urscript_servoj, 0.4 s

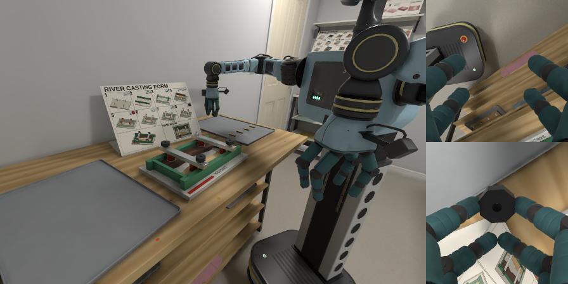R joints 74 106 -78 114 93 -85 -76, 329 -495 122, 0 0 -100, 11 99 0, 26, tips 19 -21 130, 19 22 130, -19 8 126, -19 -7 126. L joints 96 67 -87 123 -84 95 45, 394 237 172, 0 0 -100, 98 -22 0, 56, tips 19 36 131, 19 -36 131, -19 -36 131, -19 36 131. Torso joints 709. Base. Camera 712 420 376, -37 -84 -39, -92 39 4
servoj([1.2872, 1.8539, -1.3568, 1.9846, 1.6177, -1.4871, -1.3215]) # right
rq_move(195) # right
set_thumb([0.019, -0.021, 0.130]) # right
set_index([0.019, 0.022, 0.130]) # right
set_middle([-0.019, 0.008, 0.126]) # right
set_ring([-0.019, -0.007, 0.126]) # right
servoj([1.6687, 1.1615, -1.5265, 2.1546, -1.4648, 1.6613, 0.7768]) # left
rq_move(128) # left
set_thumb([0.019, 0.036, 0.131]) # left
set_index([0.019, -0.036, 0.131]) # left
set_middle([-0.019, -0.036, 0.131]) # left
set_ring([-0.019, 0.036, 0.131]) # left
set_torso([0.709])
set_base([0.000, 0.000, 0.0000])

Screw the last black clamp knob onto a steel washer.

servoj([1.2908, 1.5875, -1.2632, 2.0053, 1.5848, -1.5950, -1.7820]) # right
rq_move(229) # right
set_thumb([0.018, -0.008, 0.126]) # right
set_index([0.020, 0.001, 0.122]) # right
set_middle([-0.019, 0.003, 0.124]) # right
set_ring([-0.019, -0.002, 0.123]) # right
servoj([1.6685, 1.1626, -1.5263, 2.1552, -1.4644, 1.6609, 0.7765]) # left
rq_move(127) # left
set_index([0.019, -0.037, 0.131]) # left
set_base([0.000, 0.000, 0.0005])
